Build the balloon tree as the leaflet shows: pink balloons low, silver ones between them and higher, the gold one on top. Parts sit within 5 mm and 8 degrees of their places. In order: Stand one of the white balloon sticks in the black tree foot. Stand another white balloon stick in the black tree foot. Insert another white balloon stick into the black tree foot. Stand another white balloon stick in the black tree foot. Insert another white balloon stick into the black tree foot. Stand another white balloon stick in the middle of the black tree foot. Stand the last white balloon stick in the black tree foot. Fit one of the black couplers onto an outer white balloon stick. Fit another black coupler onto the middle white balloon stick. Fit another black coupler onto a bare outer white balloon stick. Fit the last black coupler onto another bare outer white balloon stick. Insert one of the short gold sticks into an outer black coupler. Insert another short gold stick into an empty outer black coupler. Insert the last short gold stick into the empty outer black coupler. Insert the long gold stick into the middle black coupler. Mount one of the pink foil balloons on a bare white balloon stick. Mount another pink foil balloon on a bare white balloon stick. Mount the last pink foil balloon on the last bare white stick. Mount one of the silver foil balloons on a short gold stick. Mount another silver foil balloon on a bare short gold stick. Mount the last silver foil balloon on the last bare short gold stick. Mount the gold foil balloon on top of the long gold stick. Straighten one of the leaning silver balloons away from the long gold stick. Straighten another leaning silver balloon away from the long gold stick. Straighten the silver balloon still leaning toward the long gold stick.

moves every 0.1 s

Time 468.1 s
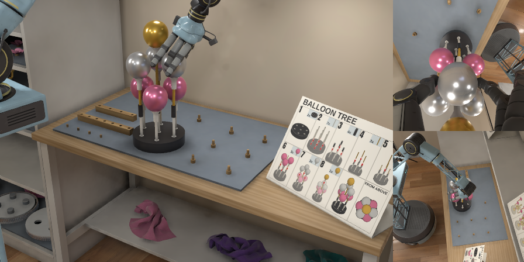C526 R480646692458590510464493407083t500444676i530622659m500551678r470622659e418522647

R504500501499500502500
R500500498501500500500i500501499
R497499495504501498500r500501499
R496499494505500497500
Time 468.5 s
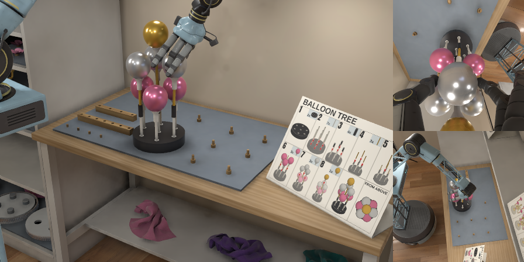C526 R480646691459590512463496407083t500444676i530623659m500551678r470622659e419522646

R496500492504500497500
R495501492503500498500r500501500
R496501495502500499500
R498501497502500499500
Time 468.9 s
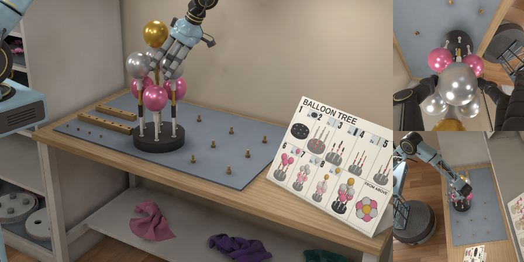C526 R478647689461591516464501407083t500444676i530623658m500551678r470623658e417518643

hold
R499500499500500500500r500500499
hold
Rr500501499
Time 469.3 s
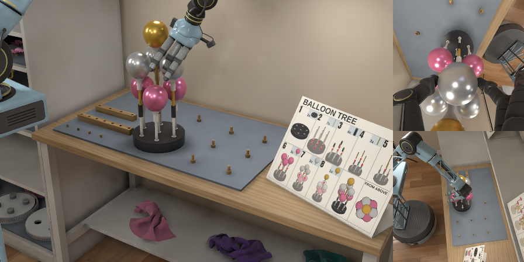C526 R478647688461591517463501407083t500444676i530623658m500551678r470622659e417518642

Rt500501500r500501500
Rt500501500m500499500r500499501
Rt500499500m500501500
hold
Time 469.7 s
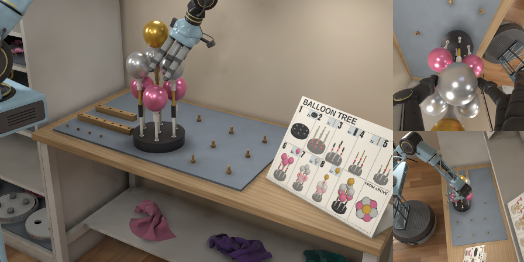C526 R478647688461591517464501407084t500444676i530623658m500551678r470618662e417518643

Rt500498500m500502500r500502498
Rt500498500r500502498
Rt500497500m500503500r500502498
Rm500504500
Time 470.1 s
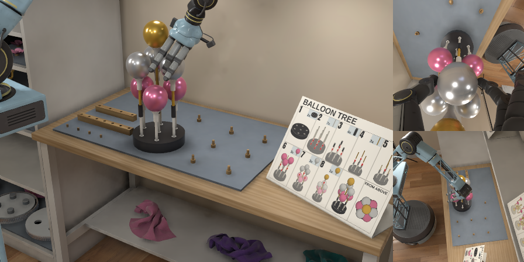C526 R478647688461591517464501407087t500442676i530623658m500553678r470616665e417518643

Rt500499500i500501499m500504500r500504496
hold
Rr500506495
Ri500501499
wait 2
Rt500497500m500504500r500505496
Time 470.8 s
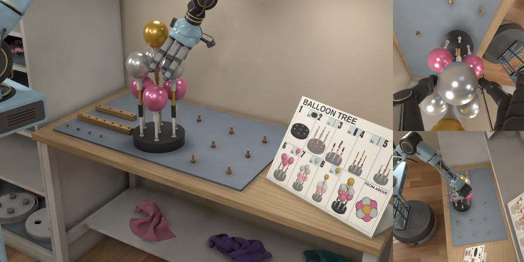C526 R478647688461591517464501407092t500441676i530624657m500556678r470616664e417518642

Rt500493500m500507500
Rr500505496
Rr500505496
Rr500505496
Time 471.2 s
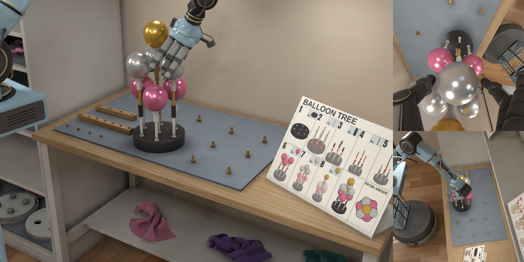C526 R478647688461591517464501407104t500435676i530624657m500563678r470621660e417518643

hold
hold
hold
R500496500
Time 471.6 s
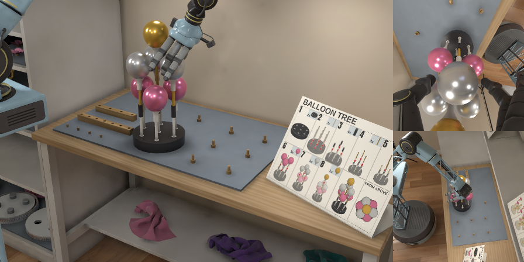C526 R478647688461591516464501407105t500435676i530624657m500563678r470625657e417518643

R500489500
R500481500
R500475499
R501469499
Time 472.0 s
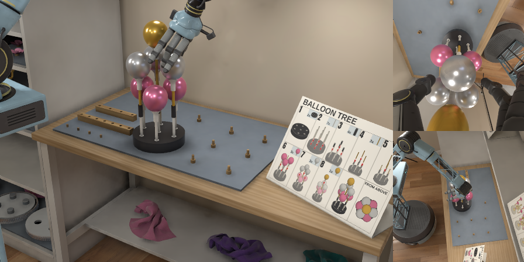C526 R478640688461591517463501407105t500435676i530624657m500563678r470625657e415515641

R502461497
R504454496
R504450495
R504451495
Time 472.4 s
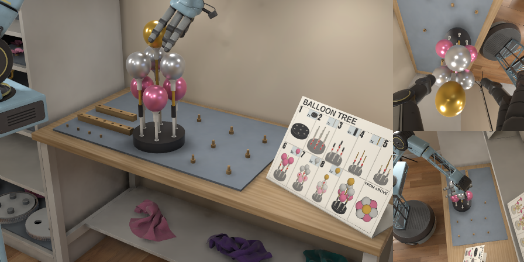C526 R480622687462591517463502407105t500435676i530624657m500563678r470625657e410509635

R504452494499500501500
R504458494
R504464495
R503472496
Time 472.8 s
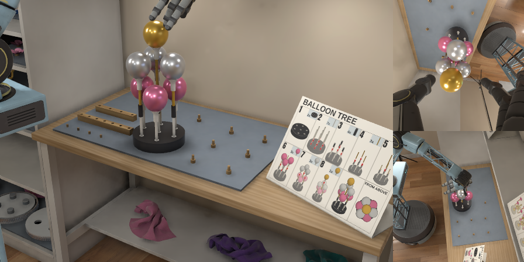C526 R481603684461591516463500407105t500435676i530624657m500563678r470625657e407505631

R503479497
R502489497
R502501497
R501508498
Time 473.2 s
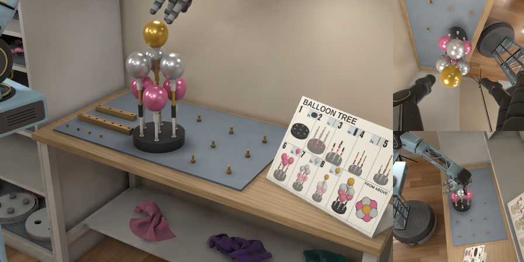C526 R482599683461591516463500407105t500435676i530624657m500563678r470625657e407504629

R501509499
R500507500
hold
R500501500
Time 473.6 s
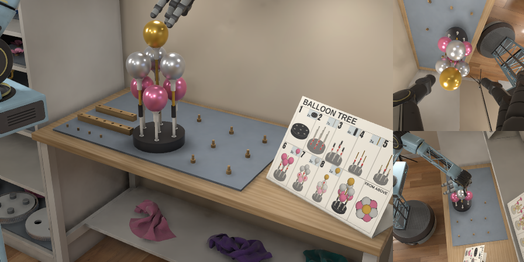C526 R483602683461591516463500407105t500435676i530624657m500563678r470625657e408505630

hold
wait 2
R500499500499497499500
R500498501499494497500
R499497503498491495500
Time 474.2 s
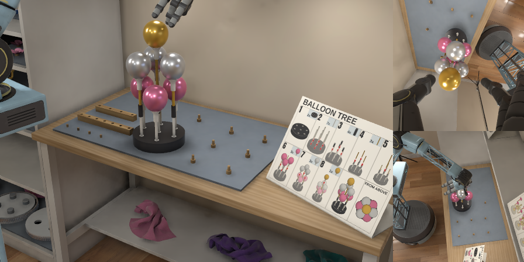C526 R483601683462592513469500405105t500435676i530624657m500563678r470625657e407505630

R498497503498488493500
R497497505498485492500
R498498507498484492500
R498500509498484492500
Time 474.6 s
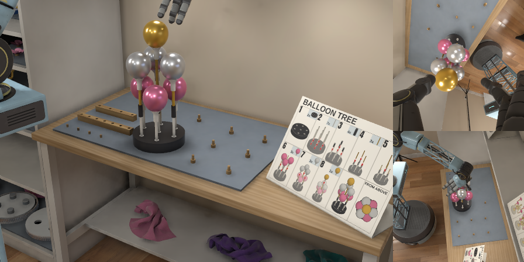C526 R482600685471596503490500401105t500435676i530624657m500563678r470625657e404504631

R497501510499484492500
R496501511500483492500
R495501512500483492500
R495503514500483493500
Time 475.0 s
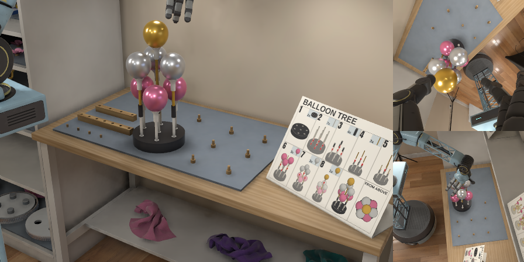C526 R480601690482598498514500401105t500435676i530624657m500563678r470625657e400502632

R495503515501483493500
R496504514502483494500
R495504514502483494500
R495505515502483495500
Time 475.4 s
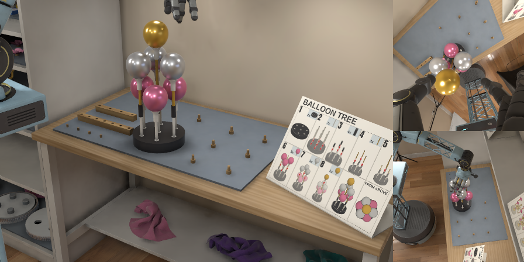C526 R479603696491600497538500408105t500435676i530624657m500563678r470625657e396501633

R494506516502482495500
R494506516502482496500
R493506516502482496500
R494507516502482497500
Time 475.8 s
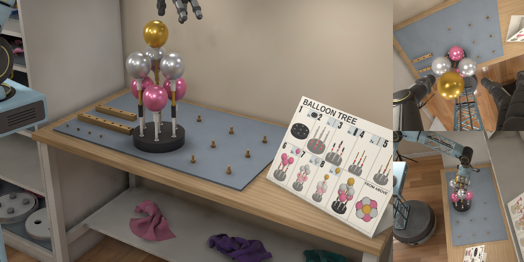C526 R476606702497600498561500421105t500435676i530624657m500563678r470625657e394501633

R493508516502482497500
R493509515502482498500
R492509515502482499500
R493510513501482500500
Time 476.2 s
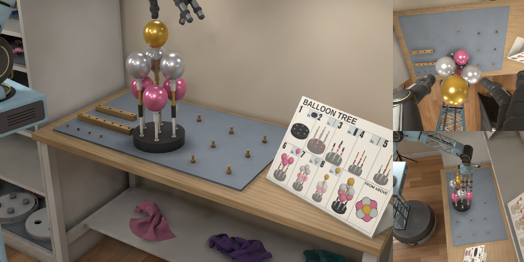C526 R473610709500600500580500440105t500435676i530624657m500563678r470625657e394501634

R493511513500482500500
R492512512499482500500
R490513511498482501500
R490514509497482502500
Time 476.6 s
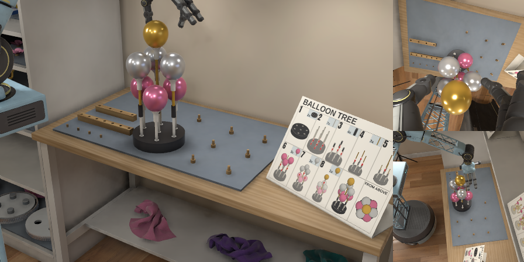C526 R469615713499600497593500463105t500435676i530624657m500563678r470625657e396503637

R491515508496483502500
R491517506495483502500
R490517505493483502500
R489518503492484501500
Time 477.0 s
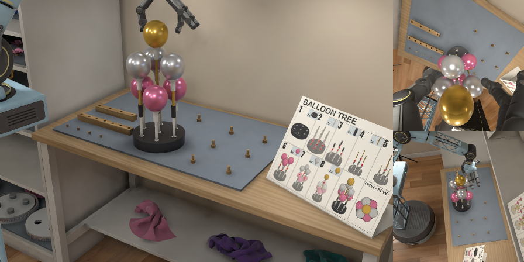C526 R465622716498599488599500487105t500435676i530624657m500563678r470625657e398507642

R490520501490485501500
R490520500488486501500
R491519499487488500500
R493517499487490499500
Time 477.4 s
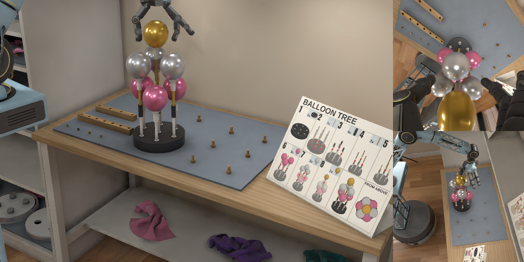C526 R461630715502596472600500506105t500435676i530624657m500563678r470625657e398513650

R494514499488492499500
R497510499489494499500
R499507500491496499500
R499508500494498499500
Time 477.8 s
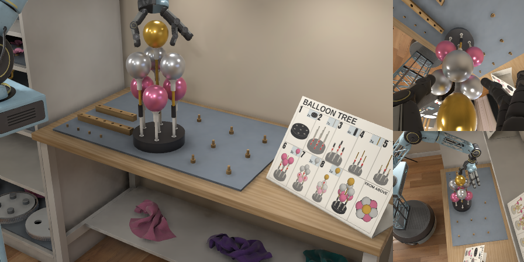C526 R460634715506591459599500514105t500435676i530624657m500563678r470625657e397519657

R500508500498499500500
R500506499
hold
hold
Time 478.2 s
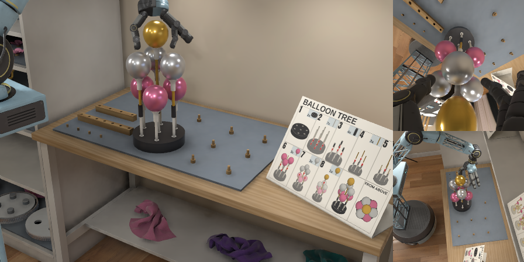C526 R460636714506591458599500515105t500435676i530624657m500563678r470625657e397520659

hold
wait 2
R500505500501500498500t500505500m500496500
R499511500502500497500t500506500m500494500
R499515499503500495500
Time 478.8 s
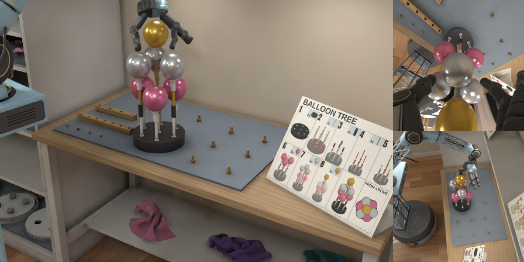C526 R460638715508591460599498515099t500438676i530624657m500560678r470625657e396520659

R499516499504500495500m500494501
R499516500m500494501
R499516500501500498500m500495500
R500514500t500502500
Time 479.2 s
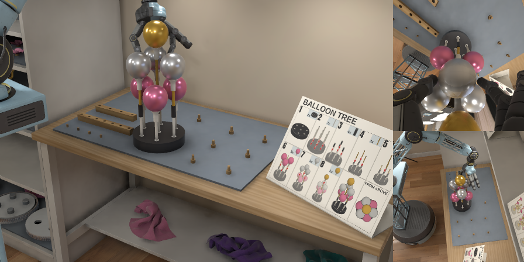C526 R460645714512592463599493514090t500440676i530624657m500553678r470625657e395520660

R500509500t500504500
hold
Rt500499500m500499500
Rt500502500i500498502m500493500r500497502
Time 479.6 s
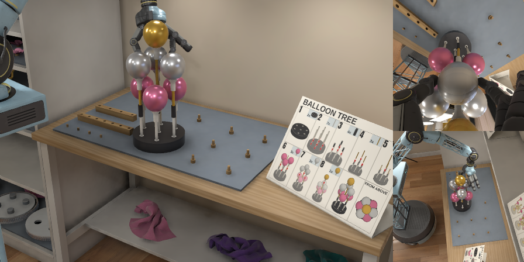C526 R460647715513592463599492514088t500442676i530624657m500553678r470625657e395521661

Rt500503500i500493506m500490500r500493506
Rt500504500m500492500r500493506
Rt500506500i500492506m500492500r500492506
Ri500492506r500492506
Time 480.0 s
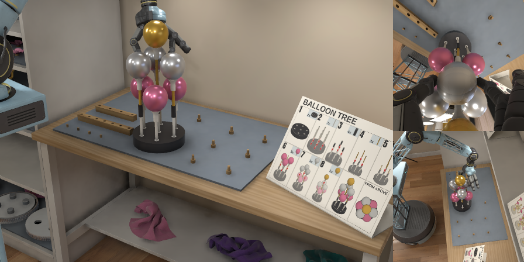C526 R460647714513592463599492514085t500441676i530619662m500550678r470619662e395521661

Ri500492506m500494500r500492506
R500500499t500504500i500492505m500496500r500492505
R500499498501499501500t500502500i500496503m500497500r500495503
R501497497502499502500i500499500m500498500r500500499
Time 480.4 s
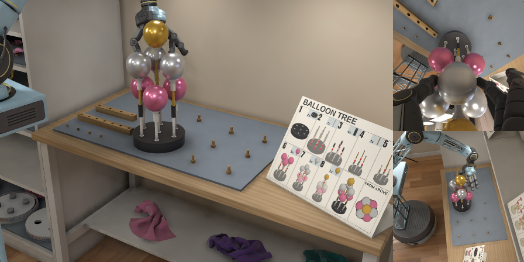C526 R460647714512592463599493515083t500443676i530609669m500549678r470608670e395521660

R503497498501500503500t500501500i500504497r500505497
R504499501499501503500i500506496m500499500r500507495
R505501505497500503500i500508495r500507495
R505501507496500503500i500507495r500506495
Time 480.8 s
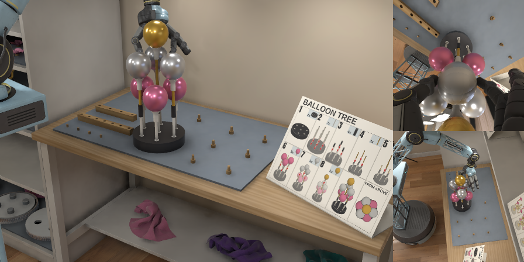C526 R461646714509592463599496515084t500443676i530613666m500550678r470613666e398522661

R505501507496500503500i500504496r500506496
R505502507496500503500i500503497
R504502505497500502500
R503501503
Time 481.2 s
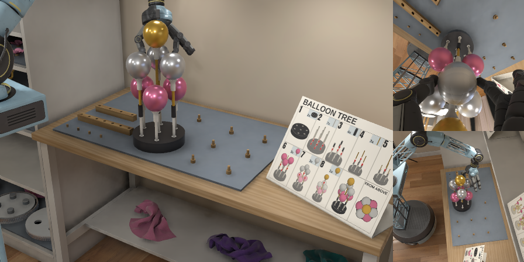C526 R463647717505590457599501515084t500443676i530619661m500550679r470620661e401528665

R501500501499500500500
hold
hold
hold
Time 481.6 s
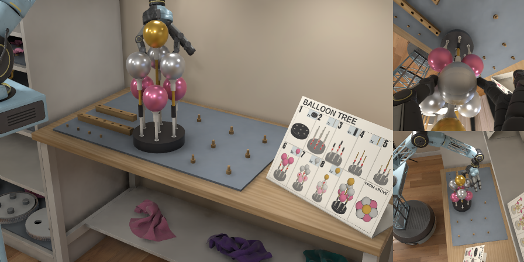C526 R463647718505590457599502515084t500443676i530620661m500550679r470620661e401529665

R501500501
hold
R501500501
R501500500
hold
